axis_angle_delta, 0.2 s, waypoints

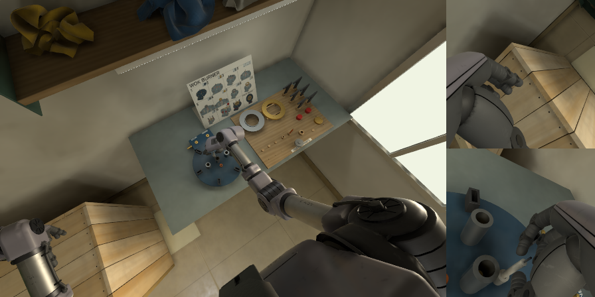R 498 -143 83, 0 3 -100, 49 87 2, 9, tips 15 29 108, 22 64 110, 5 43 74, -11 40 65, -27 38 59. L 410 524 292, -54 21 -81, -84 -13 52, 96, tips 15 12 123, 26 -105 124, 5 -106 125, -16 -106 122, -40 -102 103. Base. Camera 208 -29 943, 31 -19 -93, -53 -85 0

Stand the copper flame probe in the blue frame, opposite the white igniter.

right position: 0.0 0.0 1.2; gripper: 1.0; thumb: 0.0 0.0 0.1; index: 0.0 0.0 0.0; middle: 0.0 0.0 0.0; ring: 0.0 0.0 0.0; little: 0.0 0.0 0.0
base: 0.0 0.0 0.0
